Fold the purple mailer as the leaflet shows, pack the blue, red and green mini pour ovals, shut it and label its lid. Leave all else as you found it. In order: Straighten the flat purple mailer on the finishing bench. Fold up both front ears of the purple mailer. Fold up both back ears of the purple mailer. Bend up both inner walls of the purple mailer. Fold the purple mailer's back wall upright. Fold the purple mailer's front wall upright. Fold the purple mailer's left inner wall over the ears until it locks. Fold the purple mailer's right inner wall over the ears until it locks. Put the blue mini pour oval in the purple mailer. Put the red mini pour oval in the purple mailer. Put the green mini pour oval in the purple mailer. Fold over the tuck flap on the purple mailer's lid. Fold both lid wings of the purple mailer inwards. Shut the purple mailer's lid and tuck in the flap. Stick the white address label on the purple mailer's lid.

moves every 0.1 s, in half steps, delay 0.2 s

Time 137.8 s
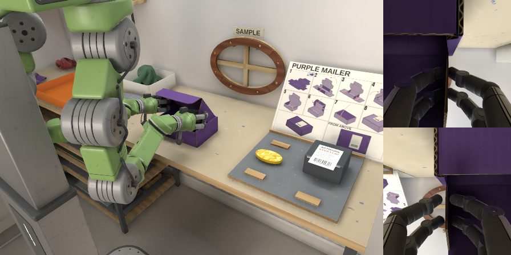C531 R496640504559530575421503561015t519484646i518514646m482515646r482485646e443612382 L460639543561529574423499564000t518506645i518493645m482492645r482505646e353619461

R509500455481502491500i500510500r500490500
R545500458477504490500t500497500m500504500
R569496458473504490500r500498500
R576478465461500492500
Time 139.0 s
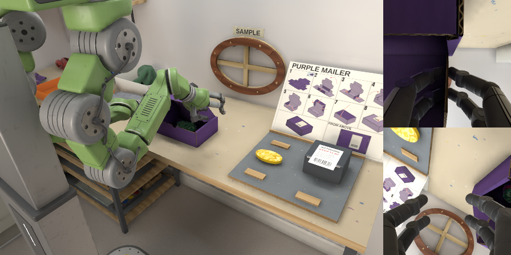C531 R509622488553570548415545527055t519464647i518535646m482535647r482465647e442606395 L460639543561529574423499564000t518506645i518493645m482492645r482505646e353619461

R465462547461458504500
R456474550463456505500
R448482553467454503500
R441490556469452505500
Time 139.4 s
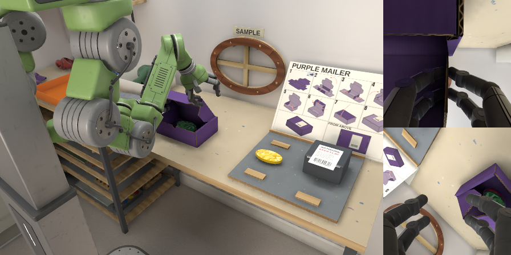C531 R503611497539584537412545489055t519464647i518535646m482535647r482465647e452599415 L460639543561529574423499564000t518506645i518493645m482492645r482505646e353619461

R434496559471452506500
R428500562472454508500
R421506565474456510500
R419510565476460511500
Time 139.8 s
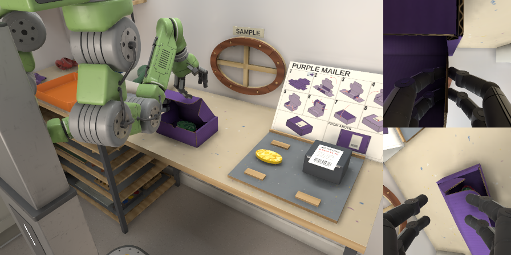C531 R491609508525593527420536451055t519464647i518535646m482535647r482465647e455591429 L460639543561529574423499564000t518506645i518493645m482492645r482505646e353619461

R422516561480466509500
R442532546487478506500
R467542531
R488532514
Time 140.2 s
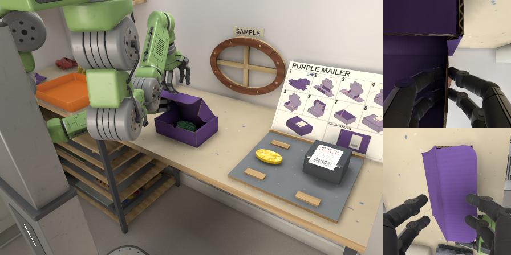C531 R475611521513598515437520425055t519464647i518535646m482535647r482465647e455582443 L460639543561529574423499564000t518506645i518493645m482492645r482505646e353619461

L500506498
hold
hold
hold
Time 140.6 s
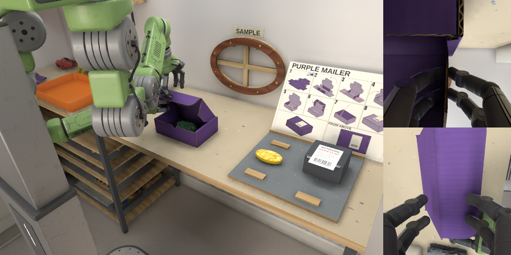C531 R470617526511598513440517422055t519464647i518535646m482535647r482465647e454584446 L460639543561529574423499564000t518506645i518493645m482492645r482505646e353619461

hold
R502502498
hold
hold
R500500500
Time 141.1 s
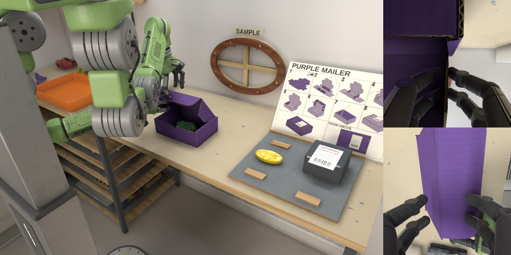C531 R470617525511598514439518422055t519464647i518535646m482535647r482465647e454584446 L460639543561529574423499564000t518506645i518493645m482492645r482505646e353619461

hold
hold
hold
L500504498t500493497i500509496m500511495r500489495
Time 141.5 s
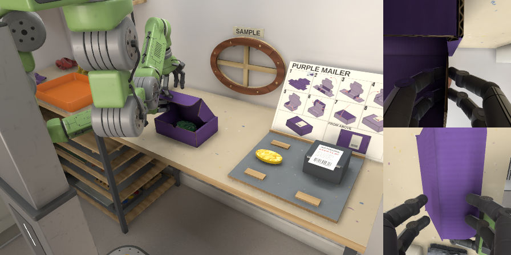C531 R471617526511598514439518422055t519464647i518535646m482536647r482465647e454584446 L460639543561529574423499564000t518506645i518493645m482492645r482505646e353619461

L501504496500498500500t500499500i500501500m500501500r500499500
L501504494t500501500i500499500m500499500r500501500
R500500498 L501504492t500501500i500499500m500499500r500501500
L499504492t500502499i500498499m500498499r500501499
L494502485500500502500t500502499i500497500m500497500r500502499
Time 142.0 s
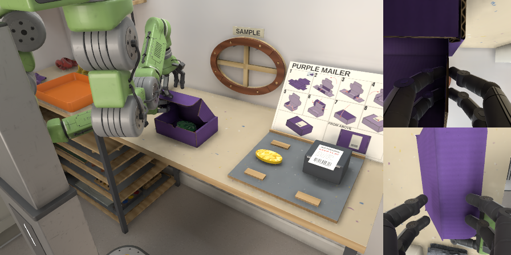C531 R471617526511598514439518422055t519464647i518535646m482536647r482465647e454584446 L460639542560529575422499563001t518508646i518491646m482490646r482507647e353619461

L477500464501500504500t500509500i500491500m500491500r500512499
L458500443501498506500t500513501i500490501m500491501r500515499
L448500431502498510500t500510501i500492501r500512500
L447498437502498512500t500503501m500496501r500505501
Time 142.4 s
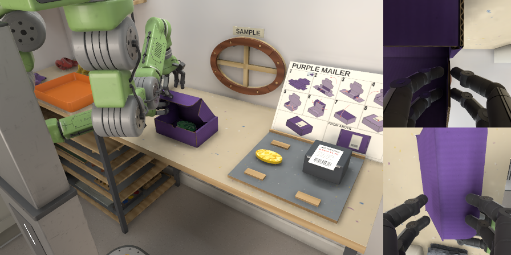C531 R471617526511598514439517422055t519464647i518535646m482536647r482465647e454584446 L457640537559530575422498563013t518515645i518486646m482485646r482514646e350618461

L451498464504498517500r500500501
Rm500501500 L454498497505498519500i500499500
L449498533507498523500
L443498558504496529500i500499500
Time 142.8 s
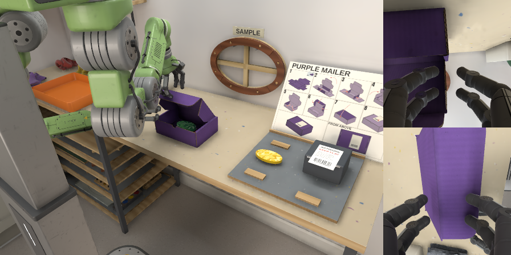C531 R471617526511598514439518422055t519464647i518535646m482535647r482465647e454584446 L446640528555534576422489562025t518521647i518480646m482480647r482522647e337614463

L450492577489490535500
L471488585474486539500
L506486584460488534500e637542543
L534490580451490529500e658540591
